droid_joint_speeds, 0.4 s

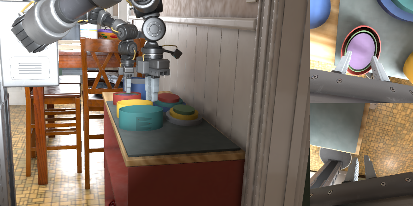R joints 126 48 -121 131 -73 16 -34, 410 -320 206, 0 0 -100, 40 -92 0, 15. L joints 108 52 -126 112 -66 3 -35, 465 388 85, 0 0 -100, -2 -100 0, 49. Torso joints 675. Base. Camera 134 -1386 451, 25 94 -23, 97 -25 2

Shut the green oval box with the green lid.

[0.00, 0.00, 0.00, 0.00, 0.00, 0.00, 0.01, 0.86, -0.10, -0.44, 0.24, -0.23, -0.08, 0.14, 1.05, 0.08, 0.000, 0.000, 0.000, 0.000]
